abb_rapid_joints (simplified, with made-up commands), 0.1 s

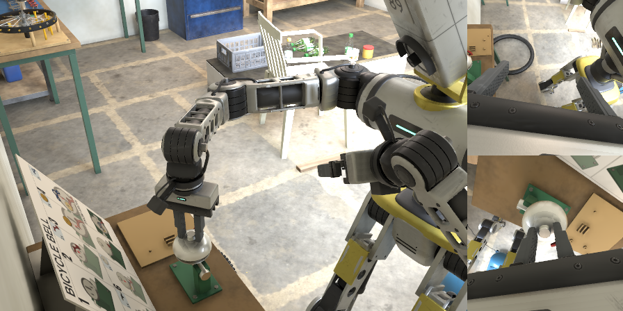R joints 88 29 -77 73 -96 101 7, 539 -169 985, 0 0 -100, 59 -81 0, 27. L joints 75 33 -39 110 -55 90 -30, 316 34 1169, -34 -73 -60, -91 42 0, 110. Torso joints 394. Camera 851 434 1621, -48 -68 -56, -81 58 -1
T_ROB_R: MoveAbsJ [87.5,29.1,-76.7,73.5,-95.7,100.8,7.2], v10, fine, tool0;
T_ROB_R: g_MoveTo 26.8;
T_ROB_L: MoveAbsJ [74.6,33.4,-39.4,110.1,-55.0,89.6,-30.1], v10, fine, tool0;
T_ROB_L: g_MoveTo 110.0;
Set_torso [394.0];

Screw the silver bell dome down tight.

T_ROB_R: MoveAbsJ [87.9,29.2,-77.3,73.5,-95.2,100.4,-18.3], v30, fine, tool0;
